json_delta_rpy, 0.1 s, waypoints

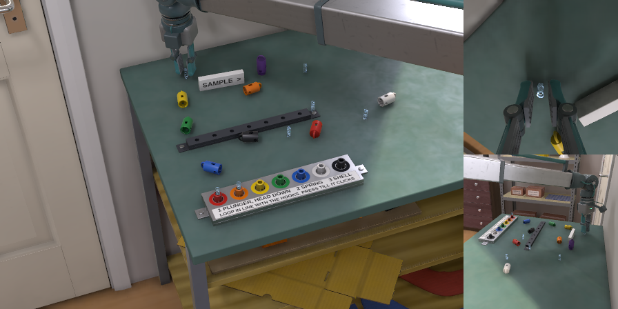R 733 -714 30, -5 -9 -99, -91 42 1, 17. Base. Camera 742 738 1059, -5 -74 -67, -99 11 -5

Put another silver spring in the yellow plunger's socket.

{"arm": {"rotation": {"roll": -0.1, "pitch": -0.2, "yaw": -0.6}, "grip": 0.07}, "base": {"forward": -0.6, "left": -0.1, "turn_left": 0.0}}
